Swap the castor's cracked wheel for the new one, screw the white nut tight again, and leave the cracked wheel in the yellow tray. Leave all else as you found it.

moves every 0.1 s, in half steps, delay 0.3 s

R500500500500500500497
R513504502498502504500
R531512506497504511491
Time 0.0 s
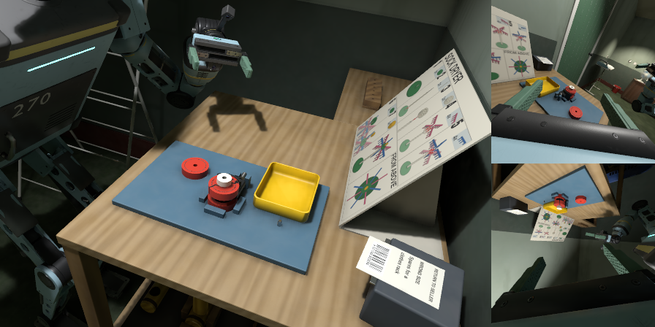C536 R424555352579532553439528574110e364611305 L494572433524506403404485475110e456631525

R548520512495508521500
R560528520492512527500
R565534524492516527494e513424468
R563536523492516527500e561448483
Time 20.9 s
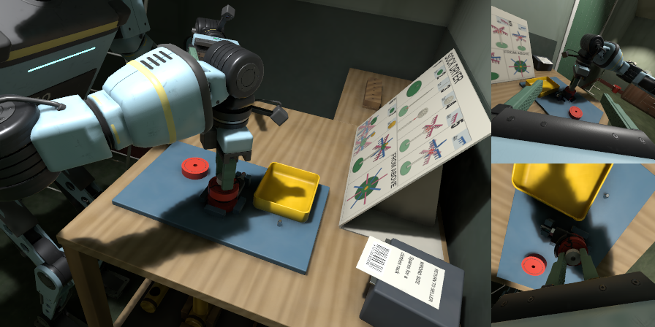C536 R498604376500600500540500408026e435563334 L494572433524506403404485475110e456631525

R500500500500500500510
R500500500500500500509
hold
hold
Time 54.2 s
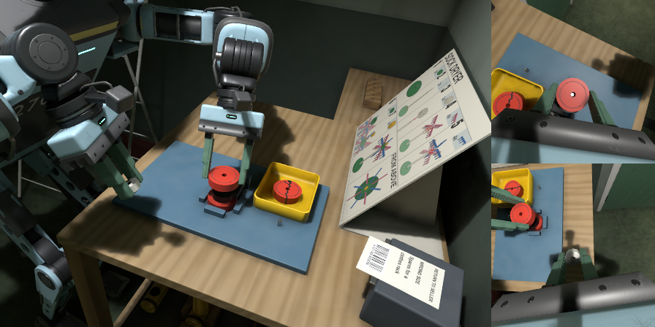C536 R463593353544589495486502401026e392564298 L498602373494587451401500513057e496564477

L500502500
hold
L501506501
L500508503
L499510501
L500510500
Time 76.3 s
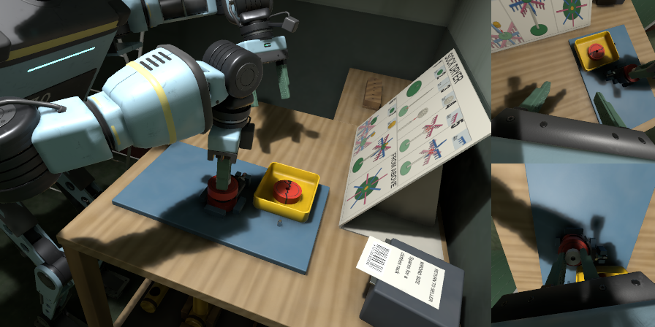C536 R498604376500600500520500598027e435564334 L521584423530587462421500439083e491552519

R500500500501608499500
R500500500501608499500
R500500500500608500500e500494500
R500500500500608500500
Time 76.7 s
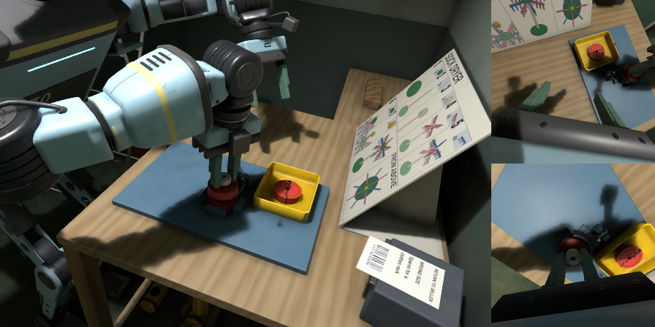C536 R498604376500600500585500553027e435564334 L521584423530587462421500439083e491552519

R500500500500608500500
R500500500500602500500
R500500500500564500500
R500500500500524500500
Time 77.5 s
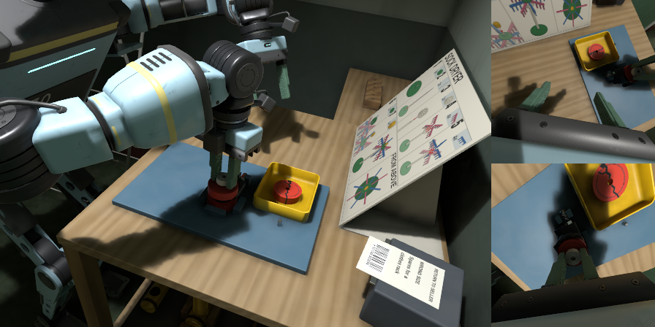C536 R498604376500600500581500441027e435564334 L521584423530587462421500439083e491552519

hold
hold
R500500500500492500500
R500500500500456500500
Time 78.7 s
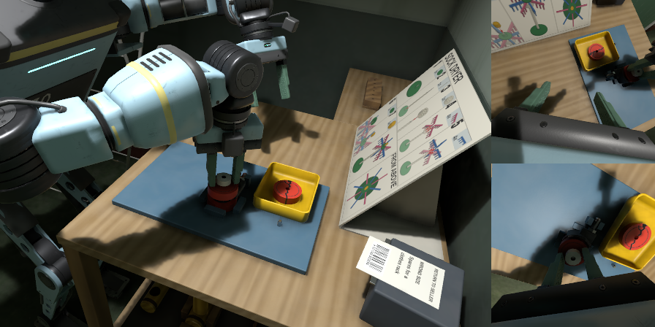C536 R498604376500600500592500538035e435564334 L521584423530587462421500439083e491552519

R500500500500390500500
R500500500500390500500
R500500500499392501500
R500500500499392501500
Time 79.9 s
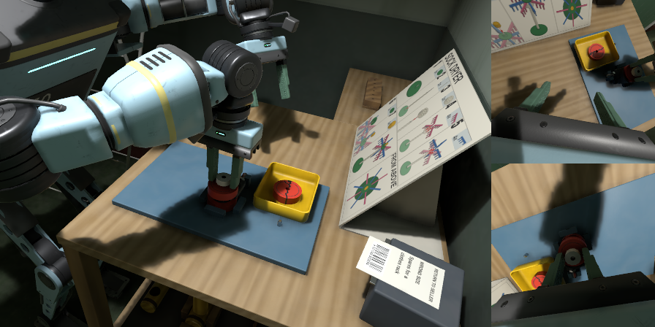C536 R498605376500600500405500533035e435564334 L521584423530587462421500439083e491552519

R500500500499392501500
R500500500499392501500
R500500500499390501500
R500500500501392501500
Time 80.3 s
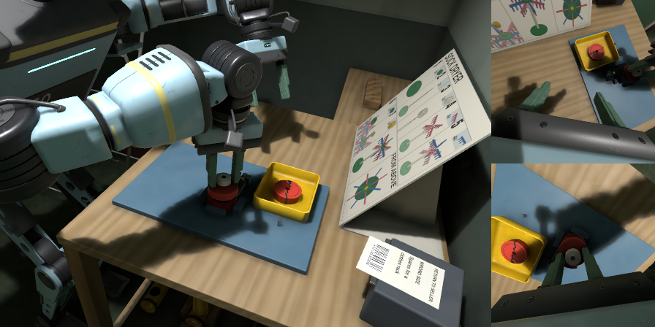C536 R498605376500600500411500455035e435564333 L521584423530587462421500439083e491552519

R500500500501400501500
R500500500500436500500
hold
R500500500500496500500
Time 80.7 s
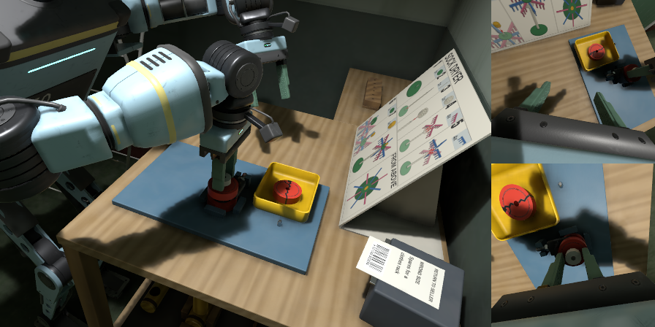C536 R498605376500600500462500408035e435564334 L521584423530587462421500439083e491552519

R501500499500500500465
hold
R500500500
hold
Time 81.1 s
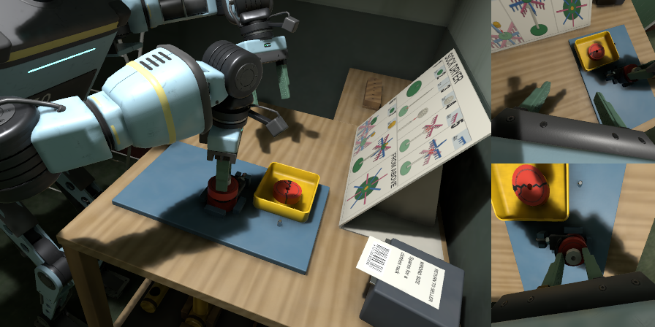C536 R498605376500600500490500401035e435564333 L521584423530587462421500439083e491552519

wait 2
R500500500500544500500
R500500500500590500500
R500500500500608500500
R499500501500608500500
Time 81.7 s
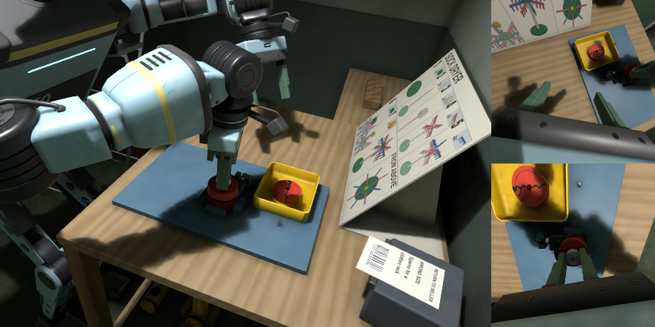C536 R498605376500600500489500401025e435564333 L521584423530587462421500439083e491552519

R499500501501608499500
R500500500501608499500
R500500500500608500500
R500500500500608500500
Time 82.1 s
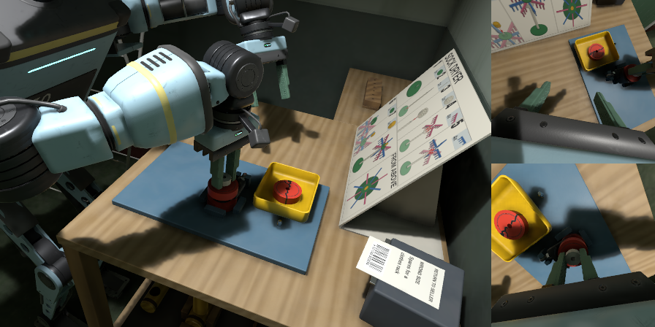C536 R498605376500600500426500432025e435564334 L521584423530587462421500439083e491552519

R500500500500608497500e497496497
R500500500500608497500
R500500500500608500500
R500500500500610500500
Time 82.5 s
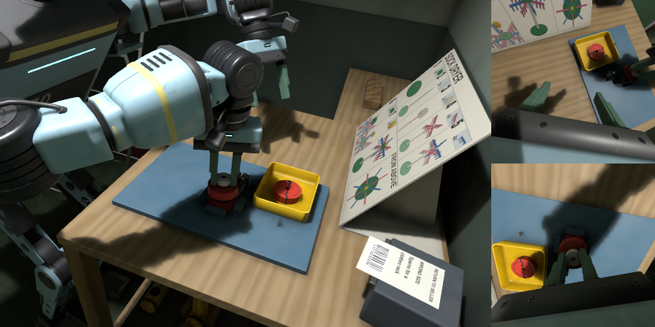C536 R498605376500600500400500506025e435564334 L521584423530587462421500439083e491552519

R500500500500608500500
R500500500500608497500
R500500500500608497500
R500500500500610500500
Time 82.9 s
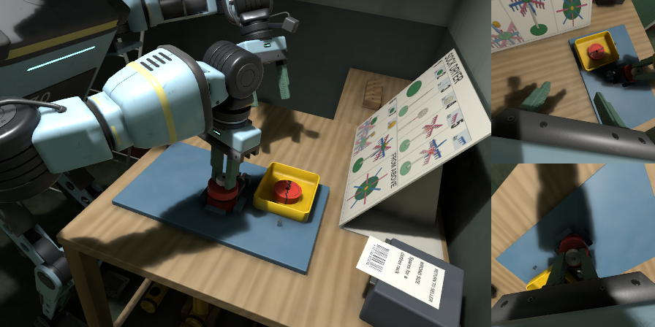C536 R498605376500600500435500576025e435564334 L521584423530587462421500439083e491551519

R500500500500610500500e500494500
R500500500500608500500
R500498500499608499500
R500498500499608499500
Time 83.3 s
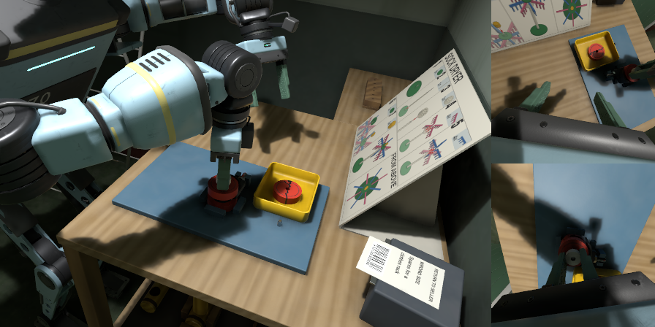C536 R498605376500600500510500599025e435565334 L521584423530587462421500439083e491551519

R500500500500608500500
R500500500500608500500
R500500500500608500500
R499500499500610500500
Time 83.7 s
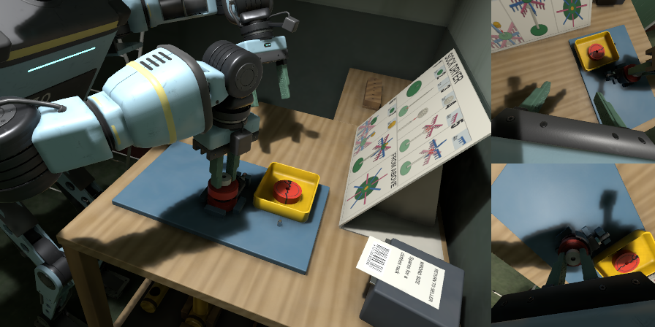C536 R498605376500600500579500562025e435564334 L521584423530587462421500439083e491552519

R499498499500610500500
R499498499500600500500
R500498500500562500500
R500498500500524500500
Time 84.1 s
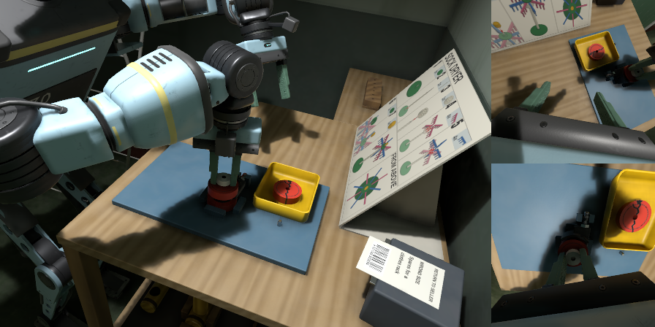C536 R498605376500600500599500486025e435564334 L521584423530587462421500439083e491552519

hold
hold
hold
hold
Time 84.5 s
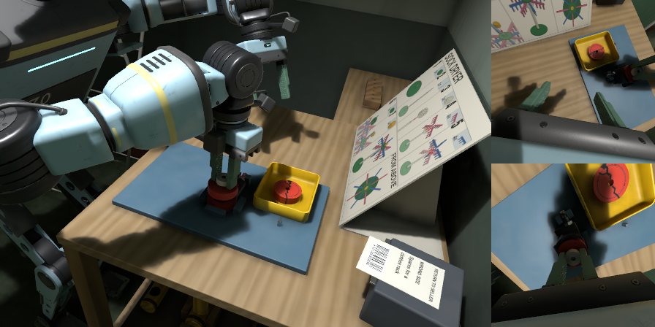C536 R498605376500600500581500442025e435565334 L521584423530587462421500439083e491552519

R499498499
hold
hold
R499498499499500501510
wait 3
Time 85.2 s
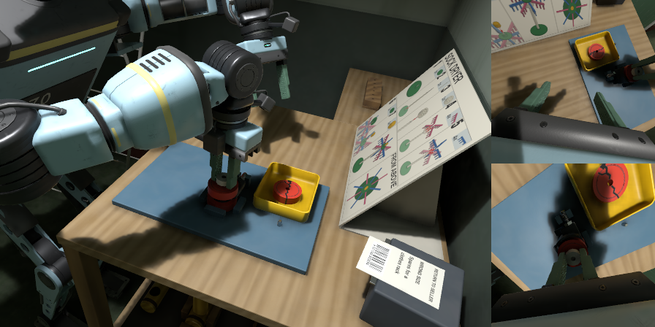C536 R498605376500600501581500442025e435565334 L521584423530587462421500439083e491552519

R500500500500476500500
R500500500500436500500
R500500500500406500500
R500500500500396500500
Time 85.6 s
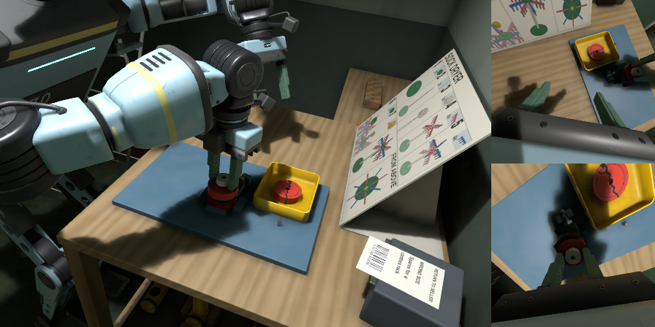C536 R498604376500600500582500443035e435564334 L521584423530587462421500439083e491552519

R500500500500394500500
R500500500500394500500
R500500500499394501500
R500500500499394501500
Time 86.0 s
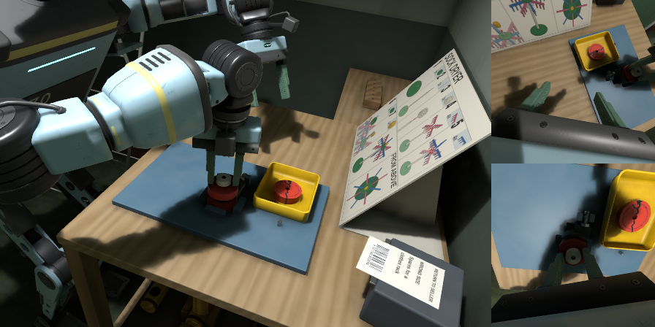C536 R498604376500600500600500508035e435564334 L521584423530587462421500439083e491552519

R500500503500394500500
R500500500500394500500
R500500500499394501500
R500500500499394501500
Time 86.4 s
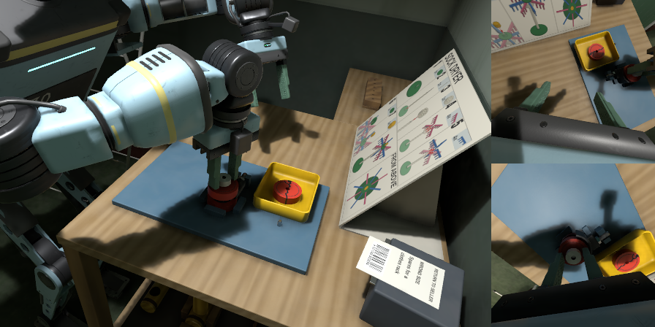C536 R498604376500600500565500576035e435564334 L521584423530587462421500439083e491552519

R500500500501394501500
R500500500501394501500
R500500500500396500500
R500500500500396500500
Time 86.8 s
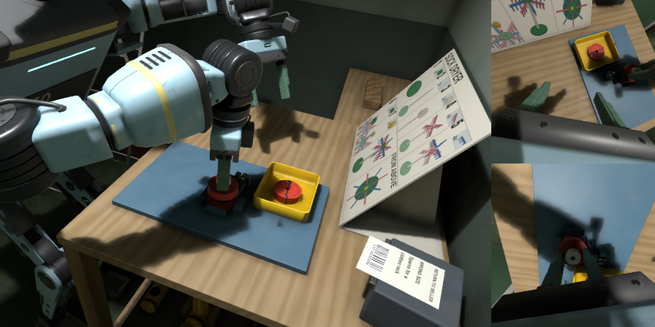C536 R498604376500600500492500600035e435564334 L521584423530587462421500439083e491552519

R500500500499394501500
R500500500499394501500
R500500500500394500500
R500500500500394500500
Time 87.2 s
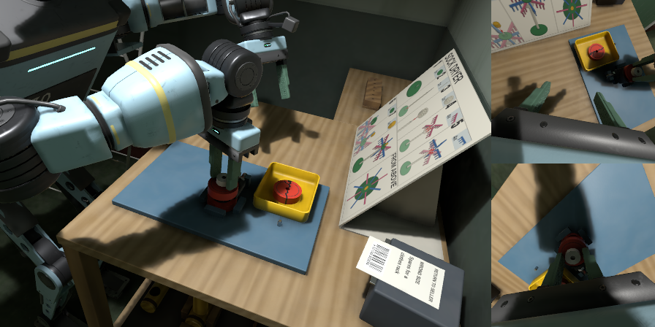C536 R498604376500600500424500565035e435564333 L521584423530587462421500439083e491552519

R500500500500394500500
R500500500499394501500
R500500500499394501500
R500500500500394503500
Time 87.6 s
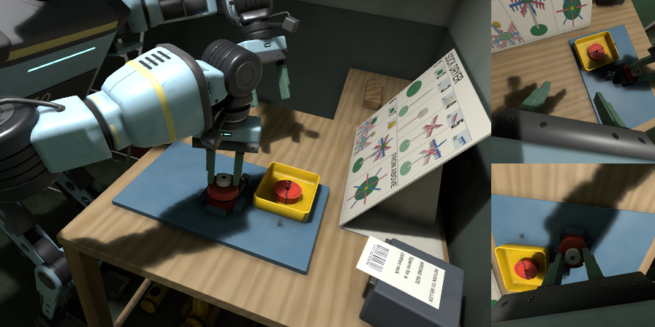C536 R498604376501600500400501502035e435564333 L521584423530587462421500439083e491552519

R500500500501418501500
R500500500500460500500
hold
hold
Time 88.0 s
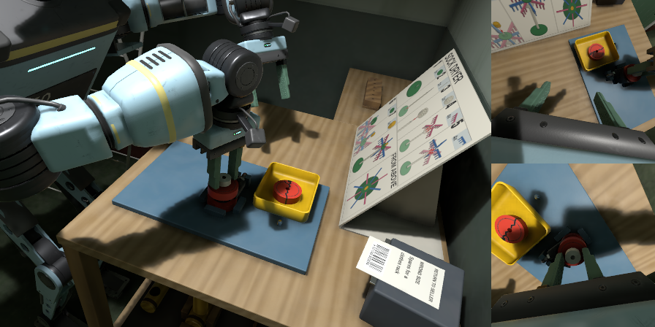C536 R498604376500600500434500425035e435563334 L521584423530587462421500439083e491552519

R500500500500500500465
hold
hold
hold
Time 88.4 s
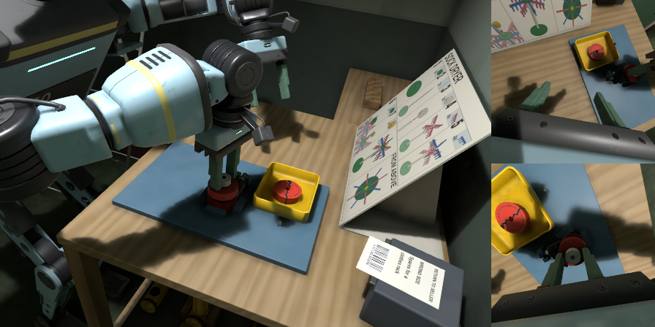C536 R498604376500600500441500419035e435563333 L521584423530587462421500439083e491552519

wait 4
R500502500
hold
hold
R500502500500544500500
R500502500500588500500
R500504500501606499500
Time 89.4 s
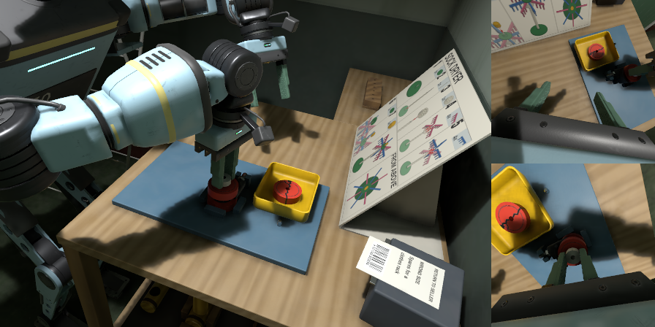C536 R498604376500600500442500419025e435563334 L521584423530587462421500439083e491552519

R499504499501608499500
R499504499500608500500
R500504500500608500500
R500504500500608500500
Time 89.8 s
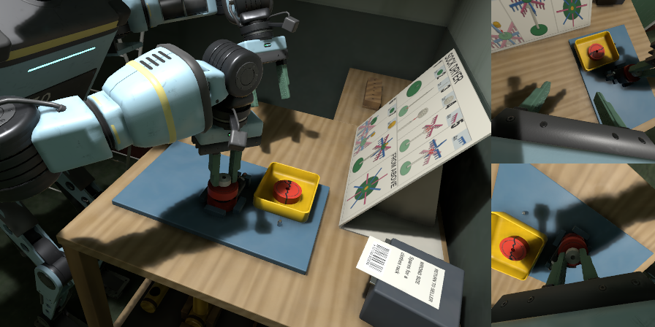C536 R498604376500600500405500467025e435564334 L521584423530587462421500439083e491552519

R499504499500606500500
R499504499499606499500e496496496
R499506499499606499500
R499506499500608500500
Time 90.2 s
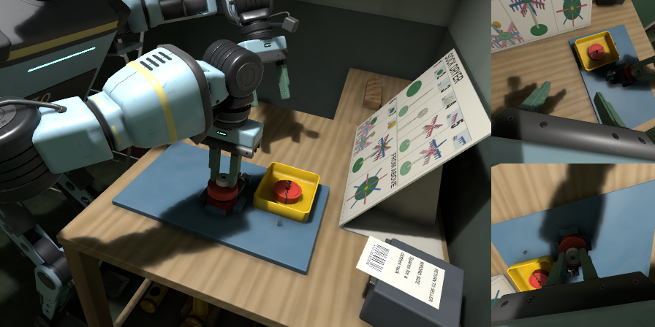C536 R498604376500600500411500545025e435564334 L521584423530587462421500439083e491552519

R499506499500608500500
R499506499500608500500
R499506499500606500500
R499506499500606500500
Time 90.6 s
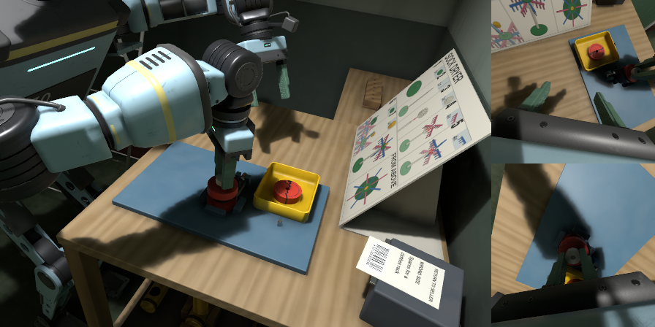C536 R498604376500600500470500595025e435564333 L521584423530587462421500439083e491552519

R499506499500604500500
R499506499499594501500
R500506500499582501500
R500506500499564501500
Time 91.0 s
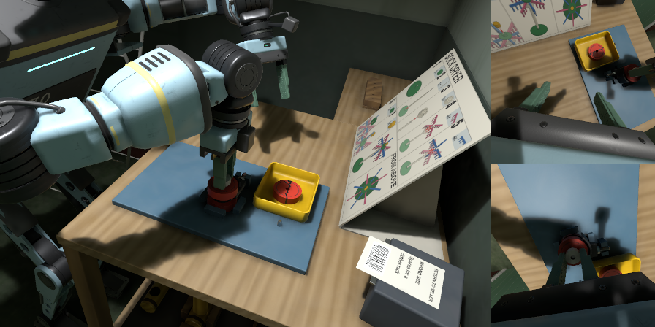C536 R498604376501600501546499589025e435564333 L520584423530587462421500439083e491552519

R499506499499550499500
R499508499499538499500
R500508500499528501500
R500508500499524501500
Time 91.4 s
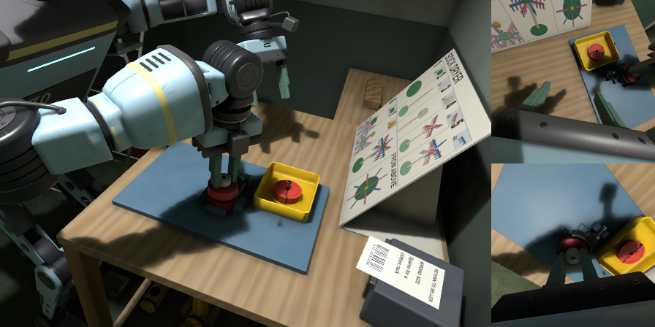C536 R498604376500600501586499551025e435564334 L520584423530587462421500439083e491552519

R500508500499524501500
R500508500500524500500
R500508500500522500500
R500506500500516500500
